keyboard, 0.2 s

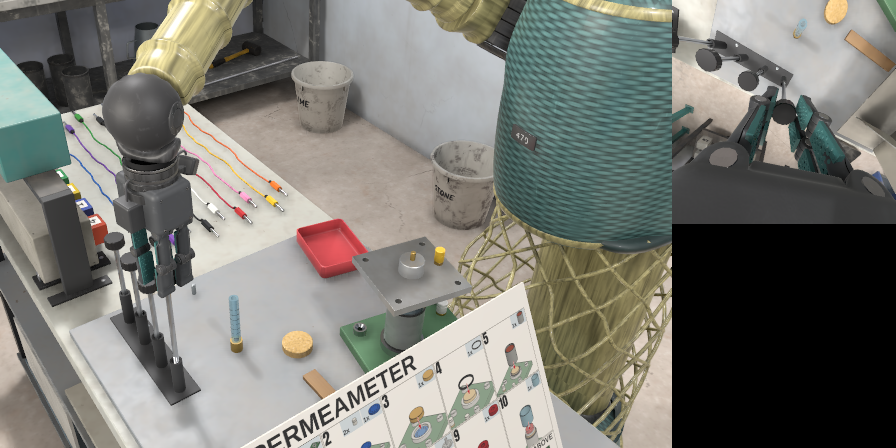R -203 590 692, 0 100 0, 76 0 -65, 26. Base. Camera 840, 2 59 81, 100 -4 0

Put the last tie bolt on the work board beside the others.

> f14 x6
